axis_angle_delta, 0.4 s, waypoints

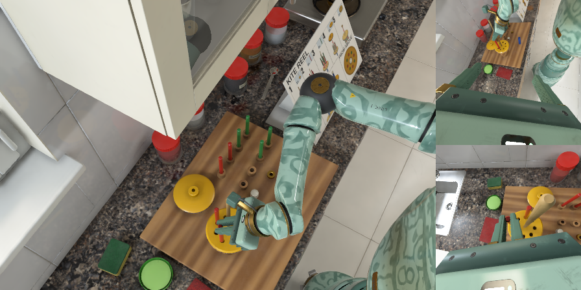R 512 -87 290, 66 -6 -75, -9 -100 0, 10. L 403 261 511, 7 -74 -67, -88 27 -39, 110. Camera 441 228 1325, 10 -46 -88, -99 -14 -3

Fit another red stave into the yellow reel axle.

right position: 0.0 -0.5 -0.5; rotation: 0.32 -0.86 0.41 0.2; gripper: 0.0
left position: 0.0 0.0 0.0
